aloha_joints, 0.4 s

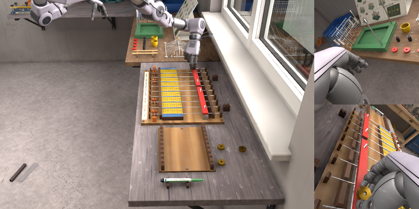R joints 44 3 25 -13 -102 156, 487 -374 49, 0 0 -100, -93 -37 0, 21, tips 14 28 124, 22 65 126, 5 64 126, -12 42 58, -28 40 53. L joints 1 27 112 23 -75 10, 487 386 190, 0 0 -100, -100 0 0, 96, tips 15 12 123, 26 -105 124, 5 -106 125, -16 -106 122, -40 -102 103. Torso joints 571. Base. Camera -790 -1170 743, 65 54 -53, 63 -77 -1
[0.026, 0.472, 1.956, 0.394, -1.302, 0.175, 1.00, 0.015, 0.012, 0.123, 0.026, -0.105, 0.124, 0.005, -0.106, 0.125, -0.016, -0.106, 0.122, -0.040, -0.102, 0.103, 0.763, 0.060, 0.432, -0.219, -1.784, 2.723, 0.22, 0.014, 0.028, 0.124, 0.022, 0.065, 0.126, 0.005, 0.064, 0.126, -0.012, 0.042, 0.058, -0.028, 0.040, 0.053, 0.571, 0.000, 0.000, 0.000]

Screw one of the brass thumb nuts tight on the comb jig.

[0.026, 0.471, 1.956, 0.394, -1.302, 0.175, 1.00, 0.015, 0.012, 0.123, 0.026, -0.105, 0.124, 0.005, -0.106, 0.125, -0.016, -0.106, 0.122, -0.040, -0.102, 0.103, 0.732, 0.052, 0.483, -0.259, -1.798, 2.668, 0.21, 0.014, 0.028, 0.124, 0.022, 0.066, 0.126, 0.005, 0.064, 0.126, -0.012, 0.043, 0.058, -0.028, 0.040, 0.052, 0.571, 0.000, 0.000, 0.000]
